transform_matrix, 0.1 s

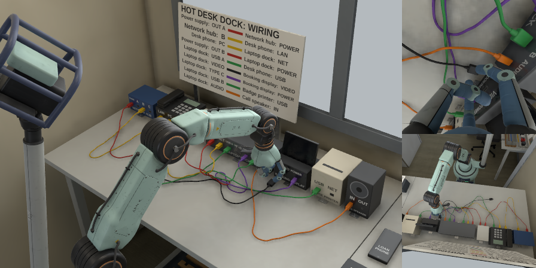R 596 -130 39, 13 -2 -99, 99 -8 13, 33, tips 0 28 102, 20 12 147, -20 11 147. Base. Camera -504 -883 1179, 59 56 -58, 65 -76 -7
matrix: 0.078 0.989 0.129 0.596 0.997 -0.077 -0.016 -0.130 -0.006 0.129 -0.992 0.039; gripper: 0.033; thumb: 0.000 0.028 0.102; index: 0.020 0.012 0.147; middle: -0.020 0.011 0.147
base: 0.000 0.000 0.000

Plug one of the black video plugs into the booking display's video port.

matrix: 0.065 0.990 0.129 0.596 0.998 -0.064 -0.014 -0.130 -0.006 0.129 -0.992 0.038; index: 0.020 0.011 0.147; middle: -0.020 0.012 0.147
